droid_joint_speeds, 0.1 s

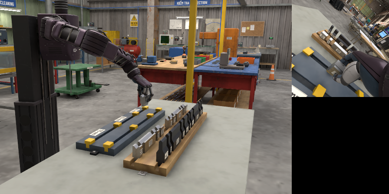R joints 79 40 -106 115 35 -80 104, 490 -121 109, -1 0 -100, 96 -28 -1, 21, tips 14 23 104, 20 56 105, 5 56 106, -9 36 47, -18 35 42. Torso joints 776. Base. Camera 626 -1378 404, -10 97 -22, 99 11 2

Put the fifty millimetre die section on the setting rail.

[0.45, -0.84, -0.75, -0.06, 0.25, 0.00, 0.95, 0.93, 0.000, 0.000, 0.000, 0.000, 0.000, 0.000, 0.000, 0.000, 0.000, 0.000, 0.000, 0.000, 0.000, 0.000, 0.000, -0.012, 0.000, 0.000, 0.00]
